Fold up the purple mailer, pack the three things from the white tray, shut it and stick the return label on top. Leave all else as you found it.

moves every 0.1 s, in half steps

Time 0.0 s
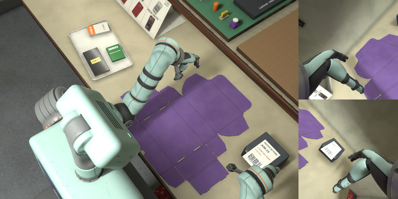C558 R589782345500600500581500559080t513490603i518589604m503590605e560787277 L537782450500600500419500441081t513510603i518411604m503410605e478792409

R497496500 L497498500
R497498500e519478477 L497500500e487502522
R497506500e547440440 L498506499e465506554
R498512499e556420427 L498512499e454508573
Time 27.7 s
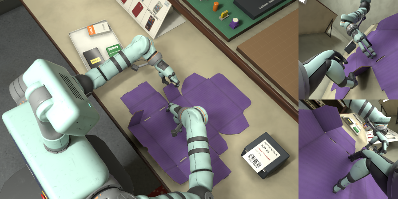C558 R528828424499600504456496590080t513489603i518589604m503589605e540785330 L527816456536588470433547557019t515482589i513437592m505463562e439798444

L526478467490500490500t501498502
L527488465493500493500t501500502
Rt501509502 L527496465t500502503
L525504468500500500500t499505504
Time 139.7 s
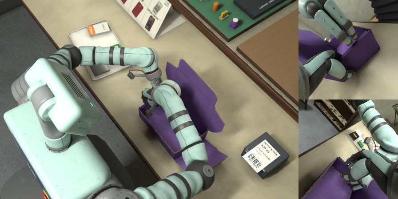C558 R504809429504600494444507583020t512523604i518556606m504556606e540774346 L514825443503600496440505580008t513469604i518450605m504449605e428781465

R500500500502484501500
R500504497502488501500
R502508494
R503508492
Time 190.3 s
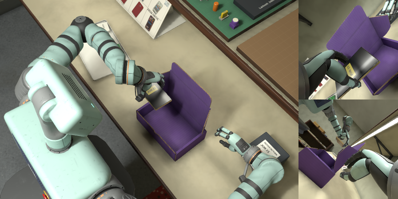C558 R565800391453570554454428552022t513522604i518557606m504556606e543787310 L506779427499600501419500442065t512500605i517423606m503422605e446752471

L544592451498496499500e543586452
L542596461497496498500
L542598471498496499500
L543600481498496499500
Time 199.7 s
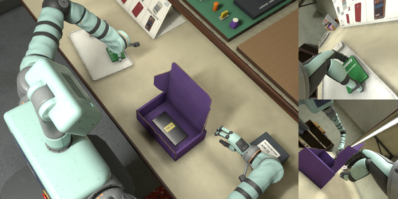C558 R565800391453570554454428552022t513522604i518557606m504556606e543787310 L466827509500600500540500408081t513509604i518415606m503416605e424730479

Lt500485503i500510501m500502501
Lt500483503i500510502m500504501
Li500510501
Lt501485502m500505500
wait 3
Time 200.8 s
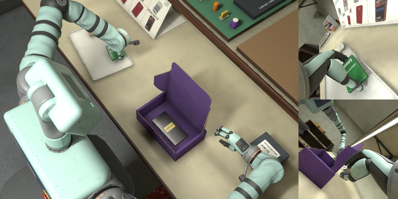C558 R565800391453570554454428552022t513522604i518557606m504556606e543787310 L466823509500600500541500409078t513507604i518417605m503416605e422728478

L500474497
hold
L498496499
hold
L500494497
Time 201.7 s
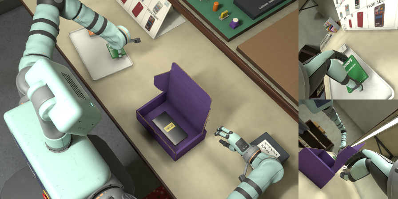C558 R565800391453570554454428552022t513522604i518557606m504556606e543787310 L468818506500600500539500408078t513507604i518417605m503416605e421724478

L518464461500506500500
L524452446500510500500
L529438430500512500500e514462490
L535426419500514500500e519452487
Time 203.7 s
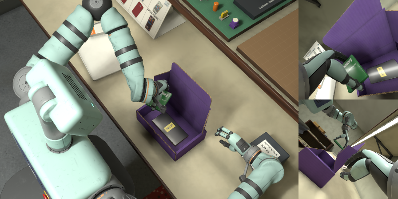C558 R565800391453570554454428552022t513522604i518557606m504556606e543787310 L512785422499600501449501414078t514507604i518417605m503416605e465706454

L555592446497536498500
L557592447497534498500t499485502
L556588451498530499500
L551582455500528497500
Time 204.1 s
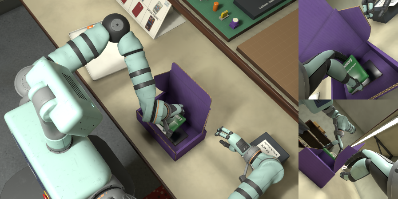C558 R565800391453570554454428552022t513522604i518557606m504556606e543787310 L526808409498600501427499432078t514507604i517416605m503416605e477726448

L531568473498518496500
L509552491
L498542499
L497532500
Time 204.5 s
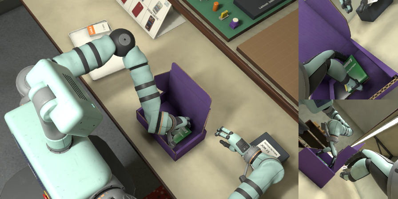C558 R565800391453570554454428552022t513522604i518557606m504556606e543787310 L531821406500600500422500438078t514507604i517416605m503416605e479738446

L497522500500500500500
L497514500
hold
L497498500
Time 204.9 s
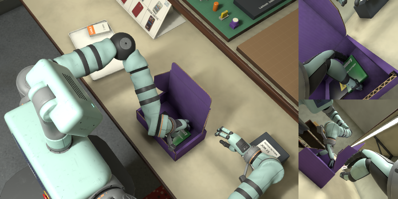C558 R565800391453570554454428552022t513522604i518557606m504556606e543787310 L531825406499600500422500438078t514507604i517416605m503416605e480741445

hold
Lt499486502
hold
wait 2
L496498502
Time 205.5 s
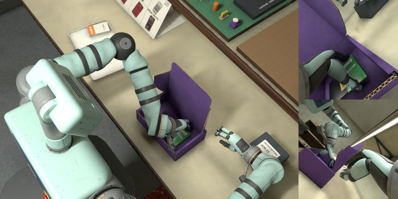C558 R565800391453570554454428552022t513522604i518557606m504556606e543787310 L531825406500600500422500438078t513507604i517417605m503416605e480741445

hold
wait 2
Lt500493501i500505501m500502500
Lt501500500i500501500m500501500
Lt500501500i500499500m500499500
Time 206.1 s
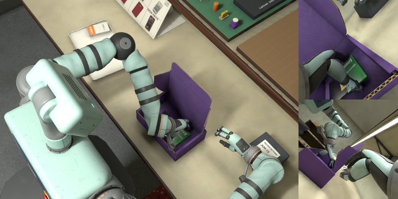C558 R565800391453570554454428552022t513522604i518557606m504556606e543787310 L531825406499600500422500438079t513508604i517416605m503416605e479741446

Lt500501500i500498500m500498500
Lt500501500i500497500m500497500
Lt500502500m500497500
Lt500503499i500497499m500496500
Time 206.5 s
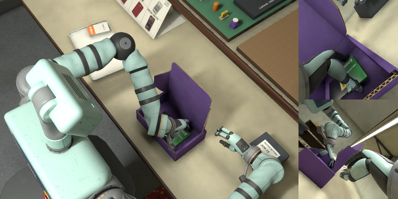C558 R565800391453570554454428552022t513522604i518557606m504556606e543787310 L531825406500600500422500438081t513510603i518413605m503413605e479741446

Lt500501499
hold
Lt500499500
hold
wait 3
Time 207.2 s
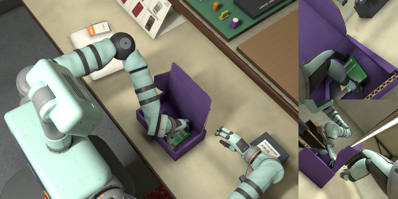C558 R565800391453570554454428552022t513522604i518557606m504556606e543787310 L531825406499600500422500438081t513510603i518413605m503410605e479741446

hold
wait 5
L497484500
L497462500
L497448500
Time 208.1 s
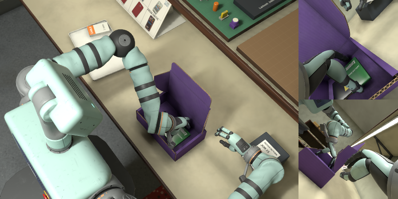C558 R565800391453570554454428552022t513522604i518557606m504556606e543787310 L531821406500600500422500438081t513510603i518412605m503410605e479738446

L497446498
L484436506500494500500
L461420517500484500500
L446408528500476500500e472416519
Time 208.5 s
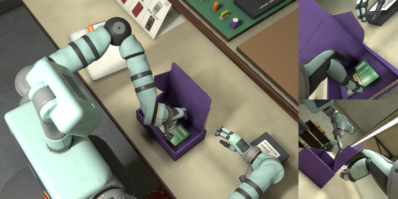C558 R565800391453569554454428552022t513522604i518557606m504556606e543787310 L526804408500600500427500432081t513510603i518412605m503410605e477727449

Re502498504 L438404537500472500500e461404517
L432406545502470501500e450404519
L431412557500466503500e437412524
L430422568500464503500e427430531
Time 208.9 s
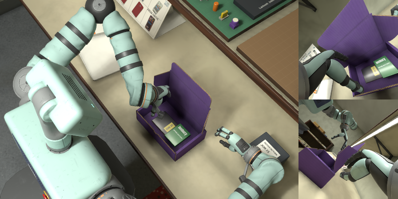C558 R565800390453569554454428552022t513522604i518557606m504556606e543787310 L511785419500600500445500417081t513510603i518412605m503410605e465706454

L432434579502462501500
L432452589502460501500
L434468598500460503500
L438486606500462503500
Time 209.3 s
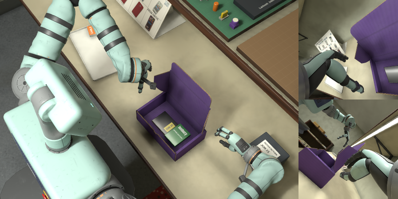C558 R565800391453570554454428552022t513522604i518557606m504556606e543787310 L497776439500600500471500404081t513510603i518412605m503410605e446697462

L441502608502464501500
L443516609502468501500
L446526609502472501500
L449534608502474501500
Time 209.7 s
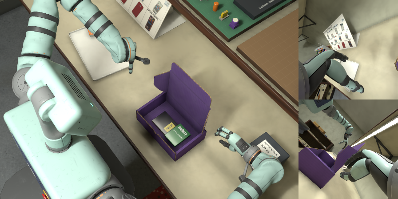C558 R565800391453570554454428552022t513522604i518557606m504556606e543787310 L486780463500600499494499400081t513510603i518412605m503410605e427701470

L448538605502476501500
L449540604502480501500
L449542604503482500500
L449544604501484498500
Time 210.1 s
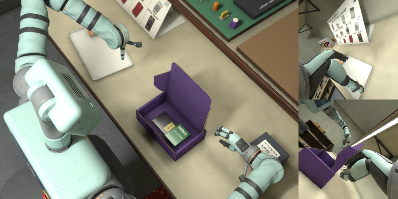C558 R565800391453570554454428552022t513522604i518557606m504556606e543787310 L477788483500600499507499400081t513510603i518412605m503410605e413709474

L449546604500484500500
L449546604502486501500
L450546602503488500500
L449546601503488500500
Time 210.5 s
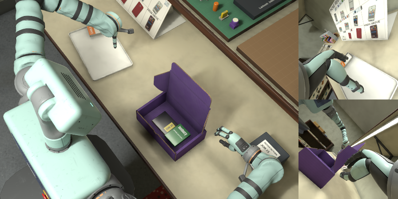C558 R565800391453570554454428552022t513522604i518557606m504556606e543787310 L465800509500600499519499402081t513510603i518412605m503410605e406716476

L449546601503488500500
L450546602503490500500
L450546602502490501500
L450546602502490501500e528536510
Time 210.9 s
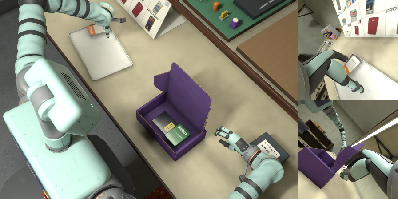C558 R565800391453570554454428552022t513522604i518557606m504556606e543787310 L454811531500600499527499404081t513510603i518412605m503410605e407723477

L449546601503492500500e535544510
L460534577503494500500
L480514535
hold
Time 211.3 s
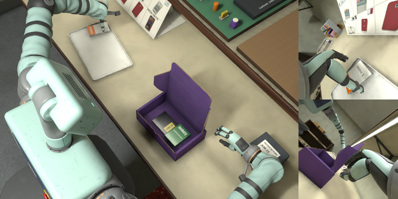C558 R565800391453570554454428552022t513522604i518557606m504556606e543788310 L448818545500600499531499405081t513510603i518412605m503410605e411730479

L498496496503500500500
L498496496
hold
hold
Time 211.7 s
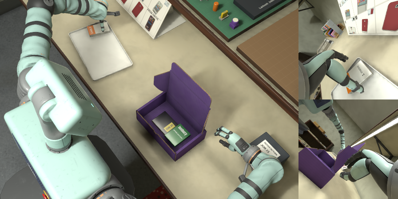C558 R565800391453570554454428552022t513522604i518557606m504556606e543788310 L448817545500600500531500405081t513510603i518412605m503410605e411730479

hold
L502496497
hold
hold
hold
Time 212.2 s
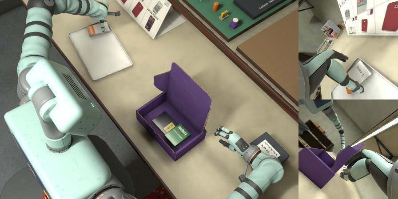C558 R565800391453570554454428552022t513522604i518557606m504556606e543788310 L448817545500600500531500405081t513510603i518412605m503410605e412730479

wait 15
L498500496t500489502i500506501m500506500
L498506496500502500500i500511501m500511500
L500508497i500510500m500512500
L501506496t499494500m500505500
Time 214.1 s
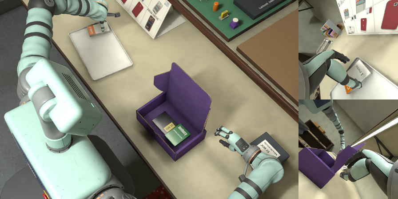C558 R565800391453570554454428552022t513522604i518557606m504556606e543788310 L448819545500600500530500405070t513502605i517421607m503418605e412731479

L499506494500502500500i500500499m500504500
L499506494t500498500m500501500
L500506497t500493500i500504500m500505500
L500506497500502500500t500501500i500501500m500501500
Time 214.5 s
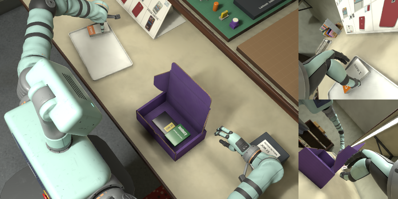C558 R565800391453570554454428552022t513522604i518557606m504556606e543788310 L448821544500600500529500404061t513497605i517424605m503423605e413732479

L500512497t500501500
L500520497
L500520497
L500516497
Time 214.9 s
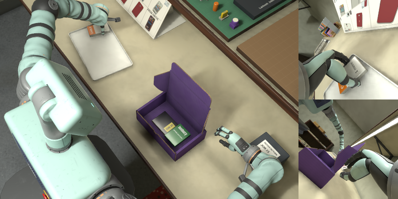C558 R565800391453570554454428552022t513522604i518557606m504556606e543788310 L448826544500600499528499404061t513497605i517424605m503424605e414735479

hold
hold
hold
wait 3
L498496496
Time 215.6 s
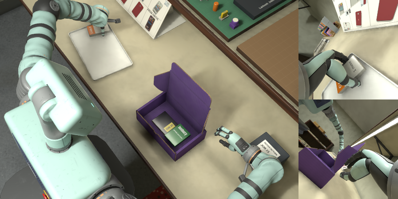C558 R565800391453570554454428552022t513522604i518557606m504556606e543788310 L448827544500600499528500404061t513497605i517424605m503424605e414736479

hold
hold
hold
Lt500496500i500505500m500505500
hold
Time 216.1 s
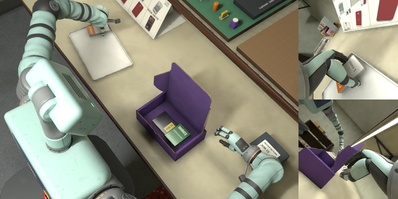C558 R565800391453570554454428552022t513522604i518557606m504556606e543788310 L448827544500600499528500404058t513496605i517426605m503426605e414736479

Lm500505500
Lt500496500i500505500m500505500
Lt500501500i501500500m500505500
Lt500497500i500502500m500501500
Lt500492500i500504500m500501500
Lt501486499i500507499m500502499
hold
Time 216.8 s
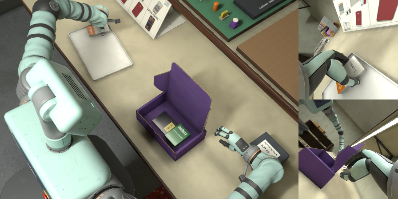C558 R565800391453570554454428552022t513522604i518557606m504556606e543788310 L448827544500600499528500404052t513494605i518429605m503429605e414736479

Lt500487499i500509499m500505499
Lm500506499
hold
hold
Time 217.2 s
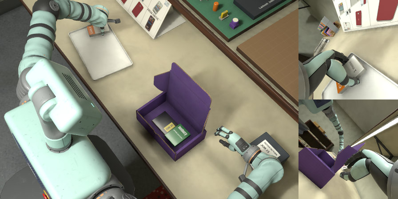C558 R565800391453570554454428552022t513522604i518557606m504556606e543788310 L448827544500600499528500404051t513493604i518430605m503429605e414736479

L500486497
L500478497
L500468497
L500462497
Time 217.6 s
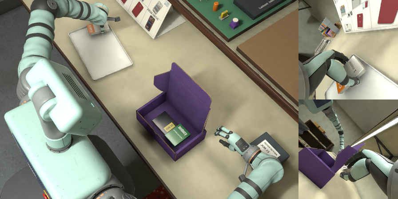C558 R565800391453570554454428552022t513522604i518557606m504556606e543788310 L448824544500600500528500404051t513493604i518430605m503430605e413733479

L500472497
hold
hold
hold
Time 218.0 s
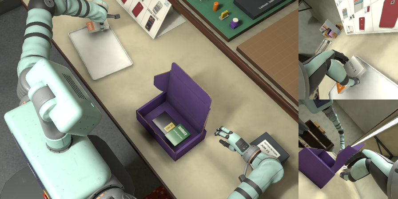C558 R565800391453570554454428552022t513522604i518557606m504556606e543788310 L448820544500600499528500404051t513493604i518430605m503430605e412732479

L509490491
L518482485
L521476481
L524474476
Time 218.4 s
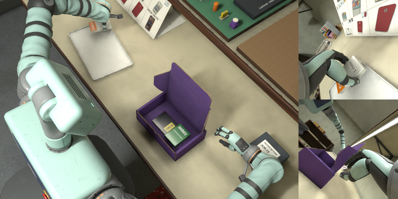C558 R565800391453570554454428552022t513522604i518557606m504556606e543788310 L452817541500600500528500404051t513493604i518430605m503430605e412730479

L534464465e513474499
L546452452e511468495
L556442434e506468495
L560440418500502500500e509466494
